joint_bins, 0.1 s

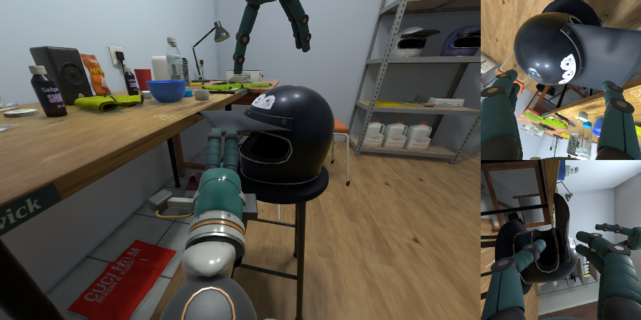R joints 26 3 -44 106 81 56 -92, 474 -24 -27, 98 -11 16, -16 -4 99, 46, tips 0 -32 145, 12 31 146, -12 31 147. L joints 164 21 -129 78 -50 40 172, 598 -133 134, 40 -22 -89, -16 94 -30, 126, tips 0 75 146, 12 -74 147, -12 -74 147. Torso joints 305. Camera 177 -12 107, 89 -12 -44, -13 -99 0

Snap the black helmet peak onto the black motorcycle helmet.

done
